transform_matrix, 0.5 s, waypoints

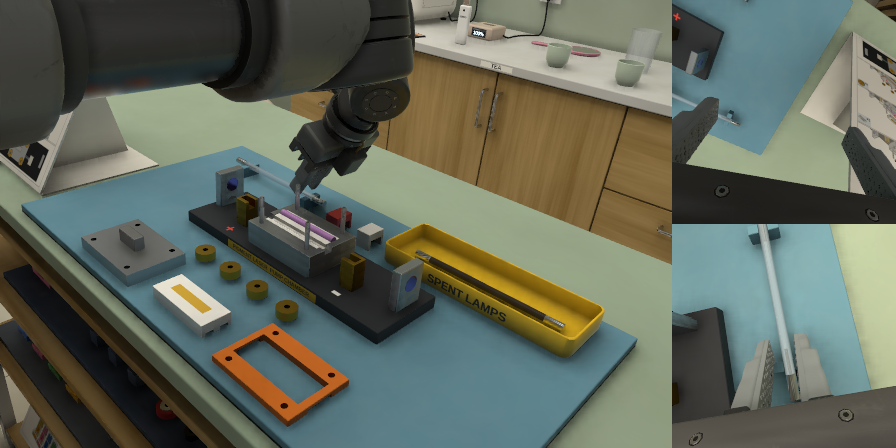R 725 -151 898, 14 53 -84, 97 -26 0, 20. L 626 70 1098, 0 0 -100, 0 100 0, 110. Camera 50 -554 1258, 78 40 -48, 49 -87 7
right matrix: 0.215 0.966 0.142 0.725 0.810 -0.258 0.527 -0.151 0.546 0.002 -0.838 0.898; gripper: 0.020
left matrix: -1.000 0.000 0.001 0.626 0.000 1.000 0.000 0.070 -0.001 0.000 -1.000 1.098; gripper: 0.110

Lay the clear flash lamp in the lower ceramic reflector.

right matrix: 0.215 0.966 0.145 0.726 0.810 -0.259 0.526 -0.151 0.546 0.004 -0.838 0.891
left matrix: -1.000 0.000 0.001 0.626 0.000 1.000 -0.001 0.070 -0.001 -0.001 -1.000 1.098
